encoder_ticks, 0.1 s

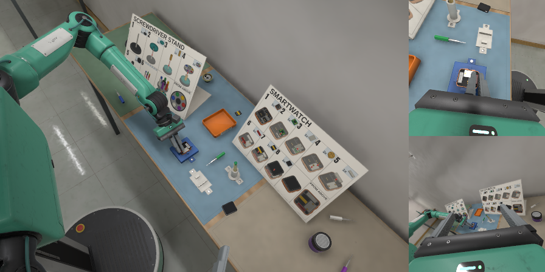R joints 25 40 33 120 -81 89 4, 493 -386 484, 62 76 -21, 67 -65 -37, 110. L joints 72 51 -107 108 -97 26 -23, 520 129 42, 16 -62 -77, -97 -25 0, 6. Torso joints 736. Base. Camera 389 -402 1021, 21 48 -85, 92 -40 1
2328,2508,2419,3417,1131,3057,2097,110,2866,2629,831,3282,949,2349,1786,6,736,0,0,2048

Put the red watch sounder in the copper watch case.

2329,2508,2419,3417,1131,3057,2097,110,2866,2629,831,3282,949,2350,1786,16,736,0,0,2048
